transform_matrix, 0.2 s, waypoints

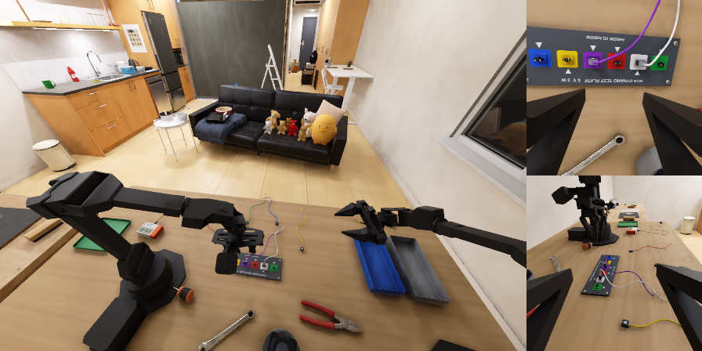R 338 -122 194, -30 94 -15, 95 31 2, 66. L 188 164 125, 7 -16 -98, 14 -98 17, 45. Camera -78 25 681, 75 22 -62, 29 -96 0
right matrix: -0.063 0.952 -0.301 0.338 0.139 0.307 0.941 -0.122 0.988 0.017 -0.152 0.194; gripper: 0.066
left matrix: 0.988 0.142 0.065 0.188 0.151 -0.975 -0.160 0.164 0.041 0.168 -0.985 0.125; gripper: 0.045

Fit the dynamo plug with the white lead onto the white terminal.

right matrix: -0.063 0.952 -0.300 0.338 0.140 0.306 0.942 -0.122 0.988 0.018 -0.152 0.195
left matrix: 0.987 0.136 0.084 0.177 0.151 -0.967 -0.207 0.193 0.053 0.217 -0.975 0.139
